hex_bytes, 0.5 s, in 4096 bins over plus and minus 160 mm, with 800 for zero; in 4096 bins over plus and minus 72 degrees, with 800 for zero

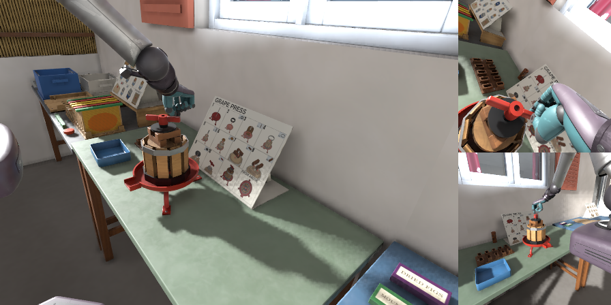R -149 294 797, 5 99 16, 27 -17 95, 0, tips 22 44 81, 17 50 125, 6 43 75, -10 40 66, -22 39 59. Base. Camera 569, 2 46 89, 100 -5 0

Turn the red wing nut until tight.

7DE7697ED800800800FF48008008008057EF7FE800800800800800800800800800800800800
